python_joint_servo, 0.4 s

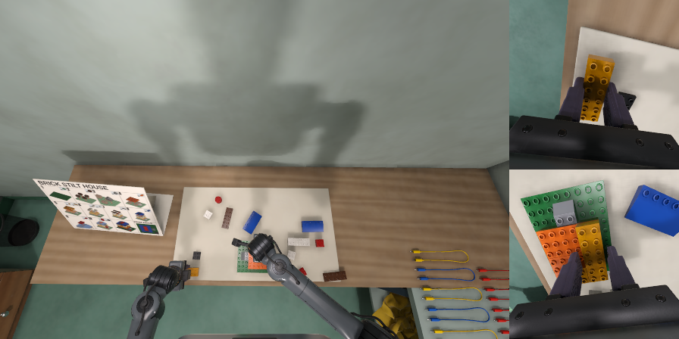R joints -11 11 -50 98 7 -82 135, 224 -20 878, 0 0 -100, 100 -2 0, 39. L joints -45 4 6 110 -17 -64 -76, 133 284 849, 0 0 -100, 100 1 0, 31. Torso joints 658. Base. Head 0 68. Camera 217 0 1766, 37 0 -93, 0 -100 0
right.servo_j([-0.190, 0.198, -0.874, 1.711, 0.131, -1.437, 2.351])
right.gripper.move(0.039)
left.servo_j([-0.787, 0.073, 0.109, 1.912, -0.289, -1.111, -1.321])
left.gripper.move(0.031)
torso.move(0.658)
base.move(0.000, 0.000, 0.000)
head.move(-0.001, 1.187)

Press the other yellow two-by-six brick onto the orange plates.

right.servo_j([-0.314, 0.267, -0.697, 1.963, 0.105, -1.554, 2.225])
right.gripper.move(0.046)
left.servo_j([-0.864, 0.142, -0.053, 2.167, -0.172, -1.288, -1.247])
left.gripper.move(0.000)
torso.move(0.657)
head.move(0.000, 1.187)
